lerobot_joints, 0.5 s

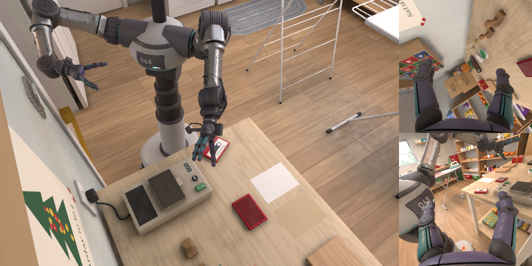R joints 145 57 27 112 28 -61 -14, 289 -109 1091, -10 99 -7, 99 9 -14, 83, tips 0 -50 96, 8 49 97, -8 49 97. L joints 147 14 -10 86 -34 9 0, 522 313 1099, 91 13 -39, -40 38 -83, 83, tips 0 50 96, 8 -49 97, -8 -49 97. Torso joints 292. Camera 865 380 1707, -57 -14 -81, -25 97 1
{"right_j1.pos": 144.6, "right_j2.pos": 57.1, "right_j3.pos": 26.7, "right_j4.pos": 111.5, "right_j5.pos": 28.1, "right_j6.pos": -61.5, "right_j7.pos": -13.9, "right_grip.pos": 100, "right_thumb_x.pos": 0.0, "right_thumb_y.pos": -49.8, "right_thumb_z.pos": 96.1, "right_index_x.pos": 7.6, "right_index_y.pos": 49.0, "right_index_z.pos": 96.9, "right_middle_x.pos": -7.6, "right_middle_y.pos": 49.0, "right_middle_z.pos": 96.9, "left_j1.pos": 147.4, "left_j2.pos": 14.0, "left_j3.pos": -9.7, "left_j4.pos": 86.0, "left_j5.pos": -34.4, "left_j6.pos": 8.6, "left_j7.pos": -0.2, "left_grip.pos": 100, "left_thumb_x.pos": 0.0, "left_thumb_y.pos": 50.0, "left_thumb_z.pos": 96.0, "left_index_x.pos": 7.6, "left_index_y.pos": -49.3, "left_index_z.pos": 96.7, "left_middle_x.pos": -7.6, "left_middle_y.pos": -49.3, "left_middle_z.pos": 96.7, "t1.pos": 292.0}

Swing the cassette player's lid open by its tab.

{"right_j1.pos": 144.5, "right_j2.pos": 57.2, "right_j3.pos": 26.7, "right_j4.pos": 111.5, "right_j5.pos": 28.0, "right_j6.pos": -61.5, "right_j7.pos": -13.9, "right_grip.pos": 100, "right_thumb_x.pos": 0.0, "right_thumb_y.pos": -49.8, "right_thumb_z.pos": 96.1, "right_index_x.pos": 7.6, "right_index_y.pos": 49.0, "right_index_z.pos": 96.9, "right_middle_x.pos": -7.6, "right_middle_y.pos": 49.0, "right_middle_z.pos": 96.9, "left_j1.pos": 138.5, "left_j2.pos": 39.0, "left_j3.pos": 16.2, "left_j4.pos": 83.3, "left_j5.pos": -16.4, "left_j6.pos": -12.2, "left_j7.pos": -22.1, "left_grip.pos": 100, "left_thumb_x.pos": 0.0, "left_thumb_y.pos": 50.0, "left_thumb_z.pos": 96.0, "left_index_x.pos": 7.6, "left_index_y.pos": -49.4, "left_index_z.pos": 96.7, "left_middle_x.pos": -7.6, "left_middle_y.pos": -49.4, "left_middle_z.pos": 96.7, "t1.pos": 292.1}
